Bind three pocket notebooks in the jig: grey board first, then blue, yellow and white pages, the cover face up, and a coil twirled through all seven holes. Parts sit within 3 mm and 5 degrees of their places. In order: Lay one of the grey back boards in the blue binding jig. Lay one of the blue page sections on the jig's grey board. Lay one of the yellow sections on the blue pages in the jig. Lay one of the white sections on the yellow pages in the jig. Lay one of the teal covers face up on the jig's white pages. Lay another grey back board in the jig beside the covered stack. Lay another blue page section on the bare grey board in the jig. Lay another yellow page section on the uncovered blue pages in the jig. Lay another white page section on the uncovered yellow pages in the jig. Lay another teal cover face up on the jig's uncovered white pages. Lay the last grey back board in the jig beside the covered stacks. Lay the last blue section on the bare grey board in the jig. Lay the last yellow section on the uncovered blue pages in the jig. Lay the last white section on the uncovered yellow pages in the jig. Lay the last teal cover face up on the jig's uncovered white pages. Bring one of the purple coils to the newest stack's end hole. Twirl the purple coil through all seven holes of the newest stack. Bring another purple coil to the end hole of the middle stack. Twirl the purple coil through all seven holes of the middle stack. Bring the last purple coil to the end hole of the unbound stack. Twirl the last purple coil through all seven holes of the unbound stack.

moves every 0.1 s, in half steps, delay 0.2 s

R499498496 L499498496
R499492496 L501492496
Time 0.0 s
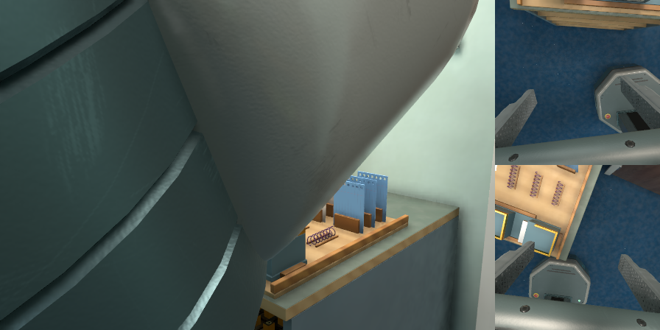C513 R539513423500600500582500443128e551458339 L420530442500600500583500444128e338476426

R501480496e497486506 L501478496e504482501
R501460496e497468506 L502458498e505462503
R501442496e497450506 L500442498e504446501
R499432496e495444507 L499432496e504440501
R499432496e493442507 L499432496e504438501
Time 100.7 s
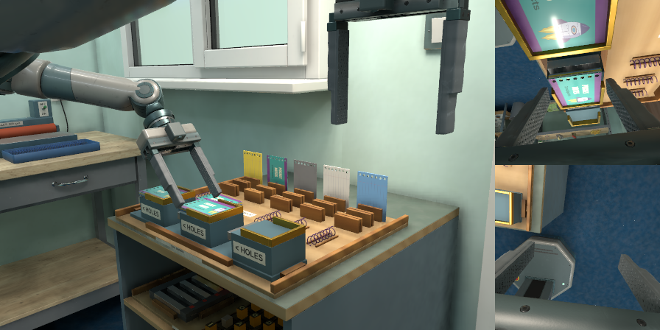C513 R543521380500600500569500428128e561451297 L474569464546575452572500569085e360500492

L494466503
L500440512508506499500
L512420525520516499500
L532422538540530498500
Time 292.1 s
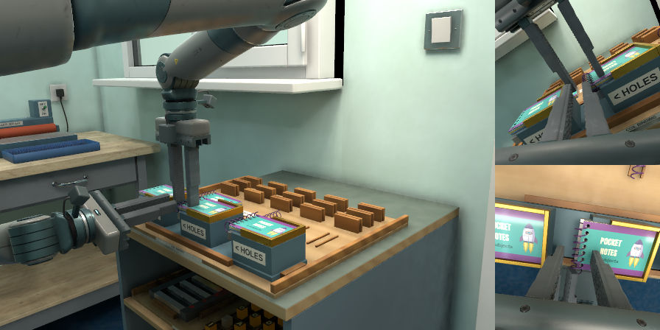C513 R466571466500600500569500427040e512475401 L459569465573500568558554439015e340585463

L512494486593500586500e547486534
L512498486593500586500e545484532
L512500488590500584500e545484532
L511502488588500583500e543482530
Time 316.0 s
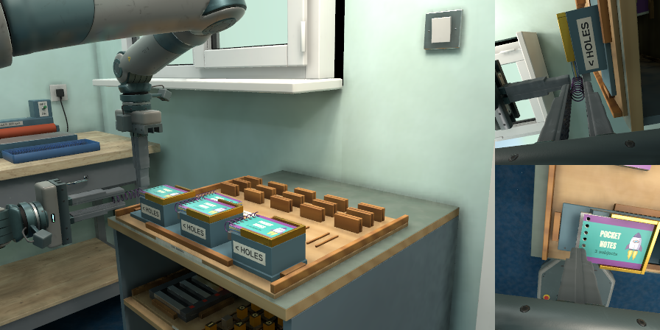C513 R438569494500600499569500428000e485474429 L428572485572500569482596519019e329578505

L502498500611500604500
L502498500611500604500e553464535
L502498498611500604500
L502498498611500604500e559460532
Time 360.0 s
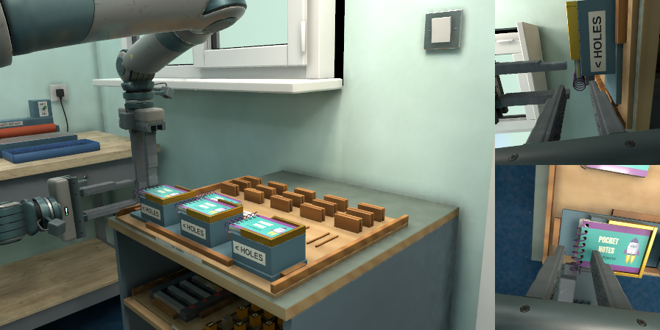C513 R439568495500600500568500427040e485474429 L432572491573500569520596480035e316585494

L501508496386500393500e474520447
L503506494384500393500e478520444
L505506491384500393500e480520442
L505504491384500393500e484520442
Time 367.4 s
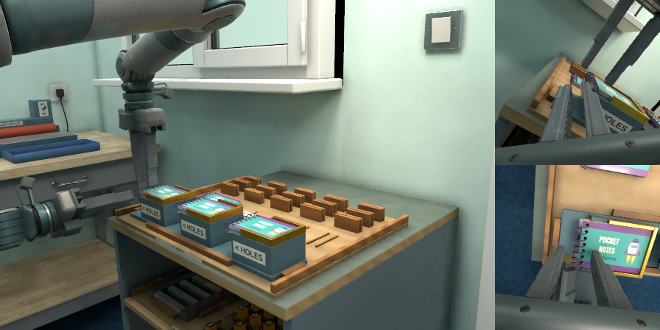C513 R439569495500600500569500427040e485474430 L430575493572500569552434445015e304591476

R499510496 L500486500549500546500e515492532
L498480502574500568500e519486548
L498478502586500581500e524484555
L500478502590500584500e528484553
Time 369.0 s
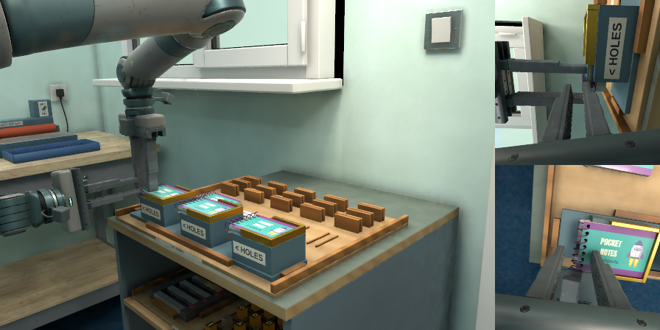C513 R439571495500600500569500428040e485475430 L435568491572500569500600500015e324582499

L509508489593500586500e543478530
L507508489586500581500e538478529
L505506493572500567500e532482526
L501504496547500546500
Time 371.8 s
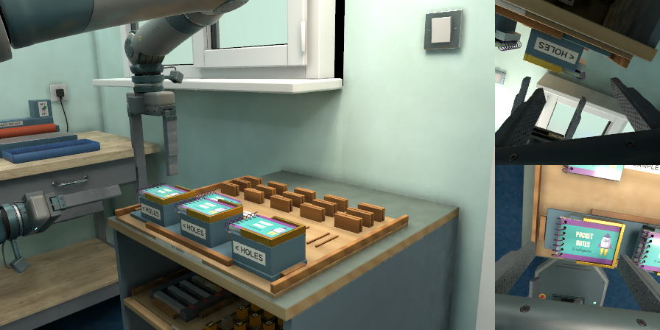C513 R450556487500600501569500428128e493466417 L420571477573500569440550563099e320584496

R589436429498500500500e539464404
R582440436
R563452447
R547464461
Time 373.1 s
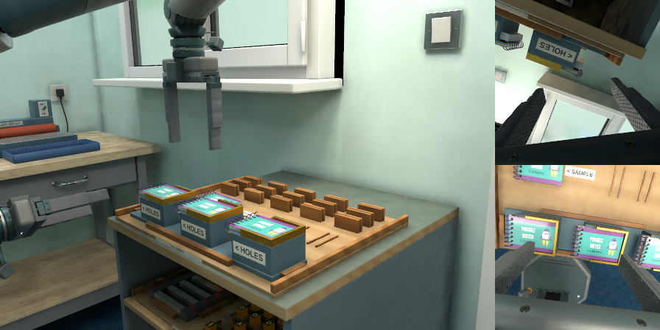C513 R472541471500600500569499428128e504459393 L418572474573500569440550563099e318585493

L505498491500500500500 B500456499
B499447499
B499440499
B499436500
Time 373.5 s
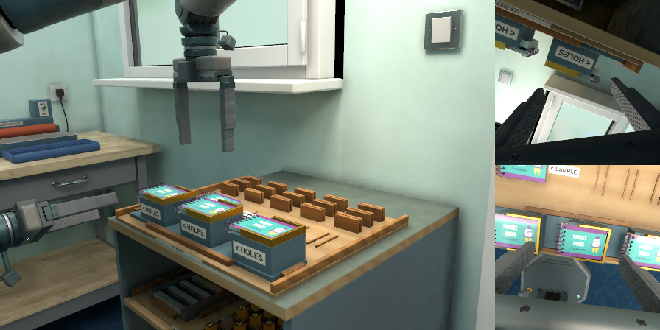C513 R483542460500600500569499428128e516459379 L429572463573500569441550563099e331585480

B500434499
B500433499
B500434499
B499437499
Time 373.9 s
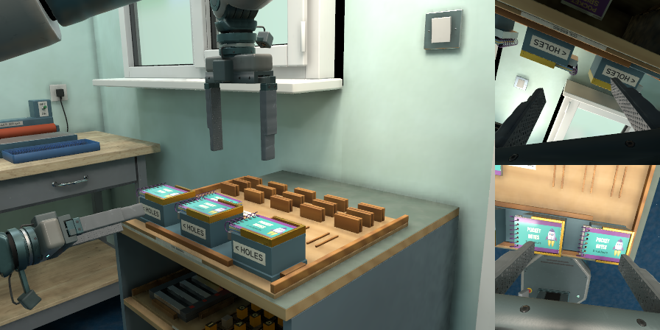C513 R504541437500600500569500427128e535458359 L450572440573500568441550563099e350585460

B499443499
B500451500
B500460500
B500470500
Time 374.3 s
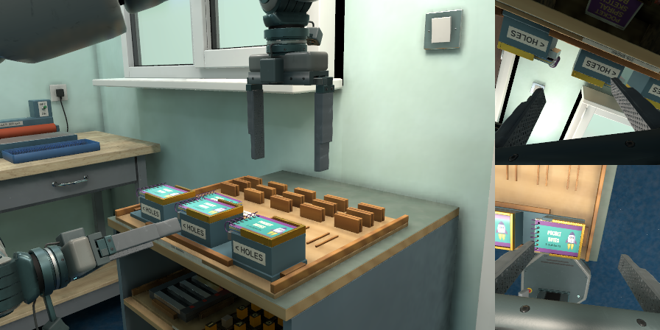C513 R520542419500600500569500427128e551459341 L466572423573500568441550563099e367585442

B500482500
R494498501 B500493500
hold
hold
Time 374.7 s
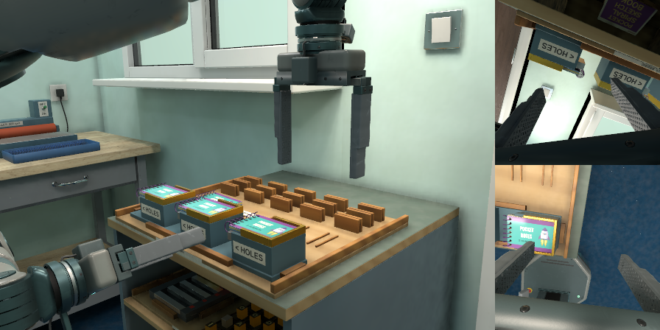C513 R528542411500600500569500427128e557459335 L473572415573500568441550563099e373585435

hold
hold
hold
hold
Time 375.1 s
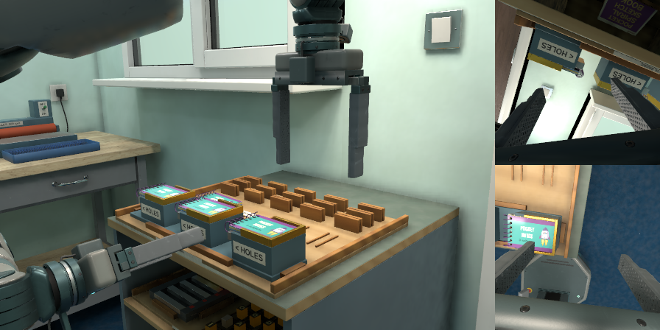C513 R527542412500600500569500427128e557459335 L473572416573500568441550563099e373585435

hold
R496500501500500500460
R487504508500500500460
R474512518500500500460
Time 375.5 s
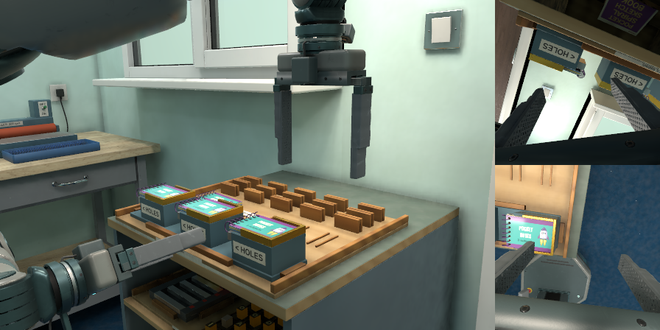C513 R527542412500600500569500427127e557459334 L473572415573500568441550563099e373585435

R454524533500500500460
R438534547500500500463
R427542557
R421544559e463520586
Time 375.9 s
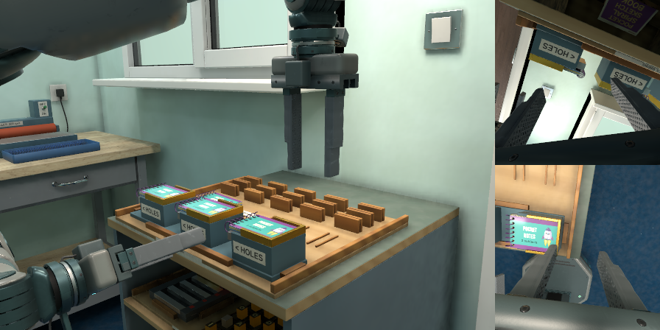C513 R523544415500600500569500427040e555460341 L473572415573500568441550563099e373585435

R422544561
R419544560
R420546562
R419546560
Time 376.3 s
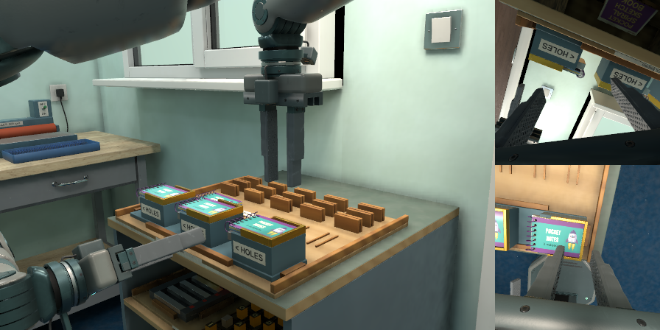C513 R511551425500600499569499427040e549464355 L473572416573500568441550563099e373585435

R425552557
R436556547
R456554532
R476548515
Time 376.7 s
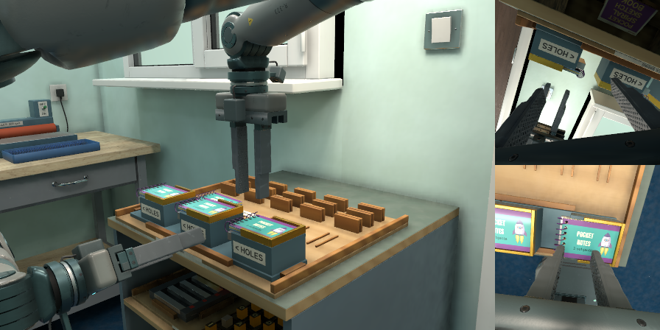C513 R498559435500600499569499427040e541470368 L473572416573500568441550563099e373585435

R490532503
R498518498
hold
hold
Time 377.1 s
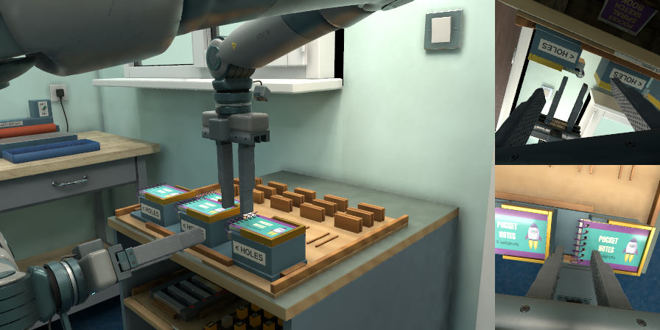C513 R494567438500600499569499427040e539474371 L473572416573500568441550563099e373585435

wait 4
R499496496
hold
hold
hold
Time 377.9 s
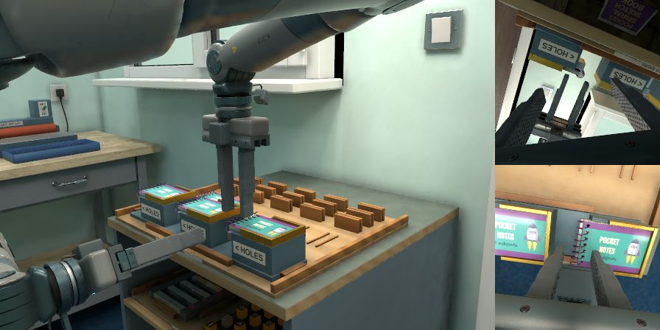C513 R494567438500600500569500427040e539474371 L473572416573500568441550563099e373585435

L513496506498500498460
L525494517495498497460
L536492525495498493460
L540492529493498493460
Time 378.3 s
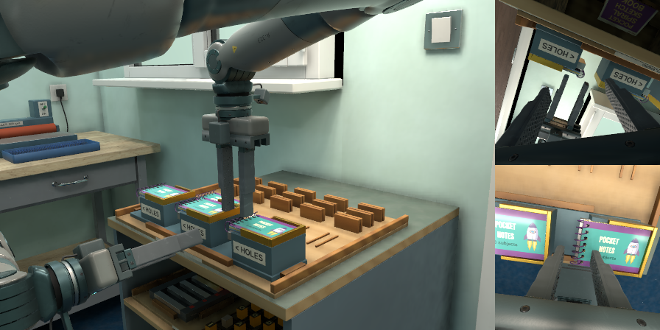C513 R494567437500600500569500427040e539474371 L474571417573500568441551562059e374585436

L540492529493500493473
L540492529493500493500e529488522
L540492527493500493500e530486524
L540490527493500493500
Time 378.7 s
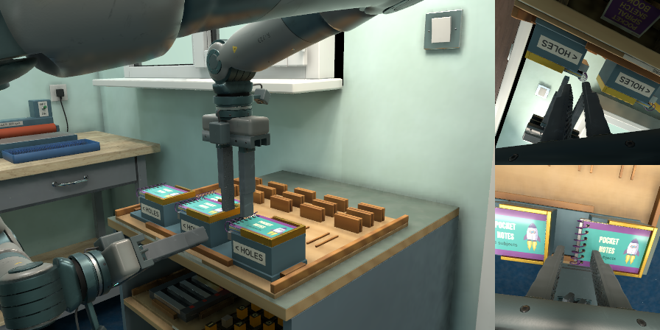C513 R494567438500600500569500427040e540474371 L481570422572500569443556560015e377584438

L540490529491500493500
L540492529493500493500
L534494526
L529496522
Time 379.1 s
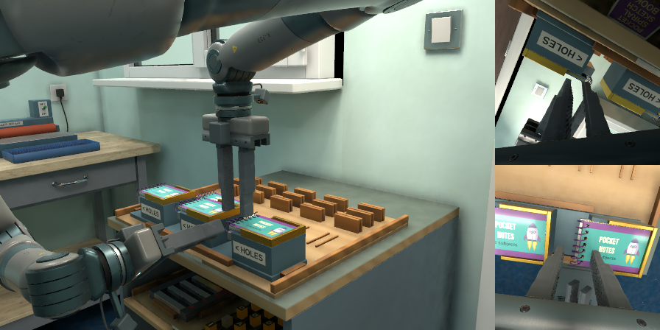C513 R494567438500600500569500427040e539474371 L487569427572500569445561557015e382582441

hold
L509498507
hold
hold
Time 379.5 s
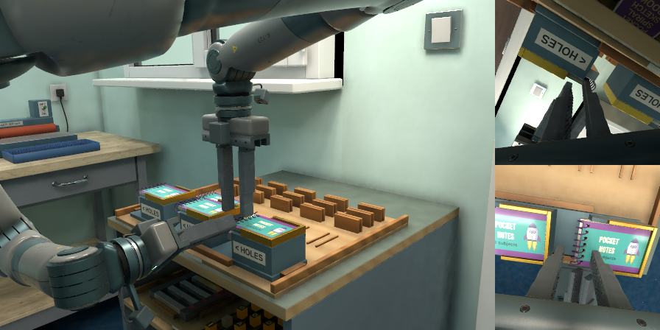C513 R494567438500600500569500427040e539474371 L491569430572500569446562557015e384581442

hold
R501508496502500500500 L504500501507502509500
R501516494 L506500503516502516500
R501520494 L507502505516502516500
R499518496e500510502 L503502504
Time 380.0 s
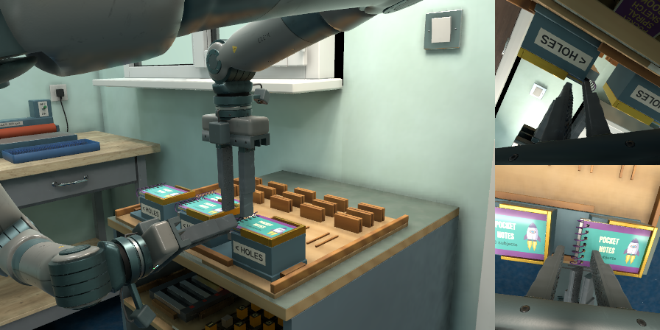C513 R494568437500600500569500427040e540474371 L491569430573500569445560558015e384581443

R500514498e498504502 L498502502505500505500
R498510498e498504502 L496502501503500504500
hold
hold
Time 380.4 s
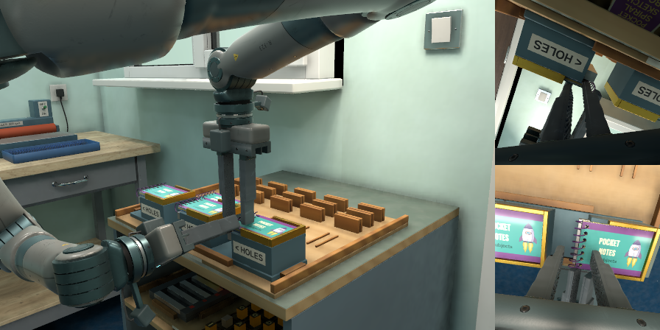C513 R494571437500600500569500427040e540475371 L492570431573500568442553562015e384580444

L500498498
hold
hold
hold
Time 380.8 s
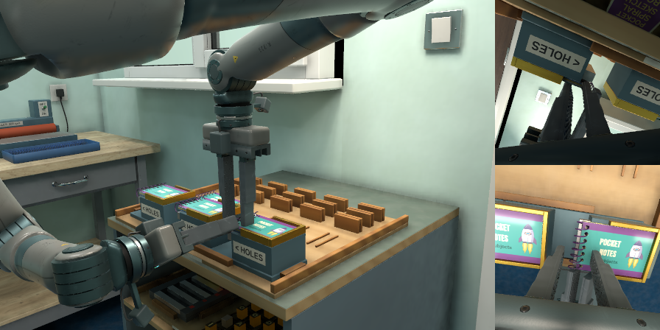C513 R494571437500600500569500427040e540475371 L492570431573501568441552562015e384580445

hold
hold
L500498498502500502500
hold
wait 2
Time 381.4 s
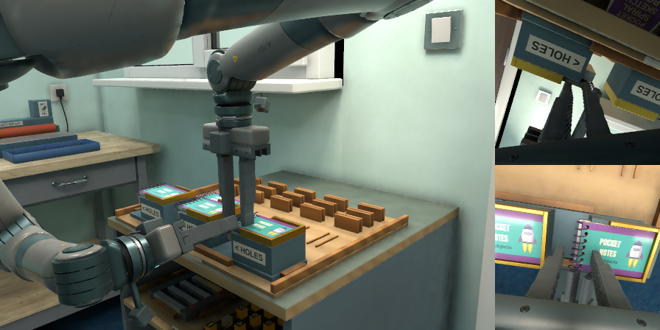C513 R494571437500600500569500427040e540475371 L492570431573501568441551562015e384580445

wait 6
L498498498
L498498498502500502500
Le505496505
hold
hold
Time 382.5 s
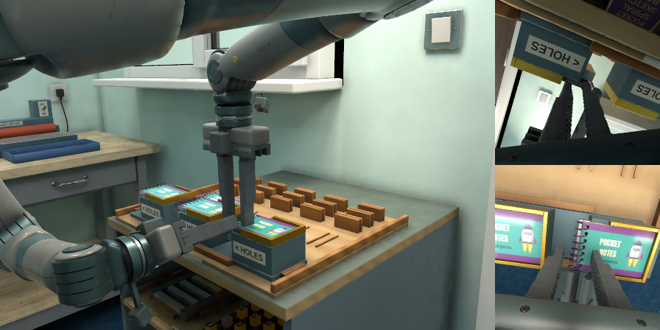C513 R494571437500600500569500427040e540475371 L492570431573501568441550563015e384580445

hold
R497494496 L497498494
R497488496 L492498489
R497482496 L483498478
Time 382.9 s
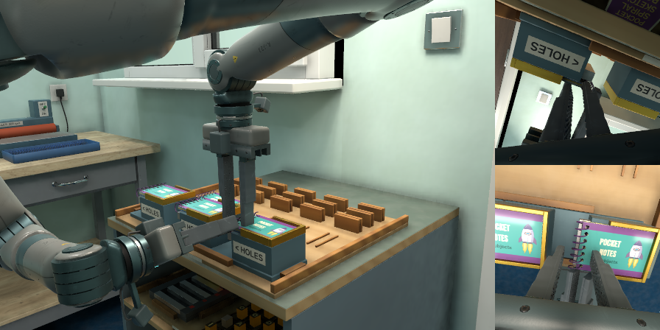C513 R494571437500600500569500427040e540475371 L492570431573501569440550563015e384580445

R500478498 L474496471
R500482498 L478498475
L486496484
hold
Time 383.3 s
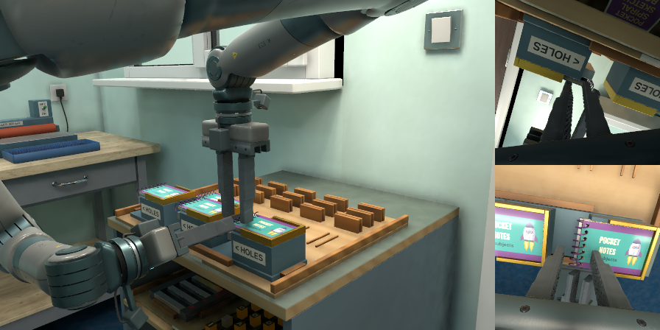C513 R494569437500600500569500427040e540474371 L489570428573501568440550563015e383581443

hold
hold
hold
R500494498
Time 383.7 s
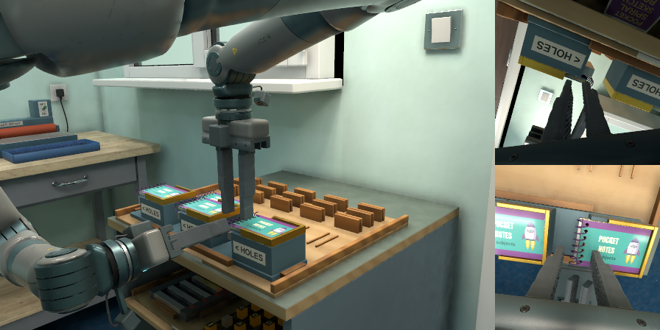C513 R494568437500600500569500427040e540474370 L488569427573501568440550563015e383581443

R500488498
R500474498
R500464498
R498468498
hold
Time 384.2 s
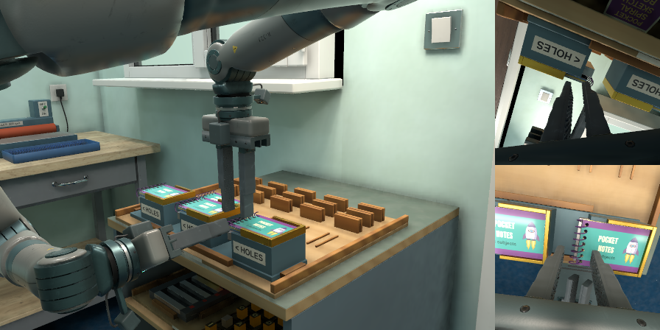C513 R494566437500600500569500427040e540472370 L488569427573501568440550563015e383581442

R499492496
hold
hold
hold
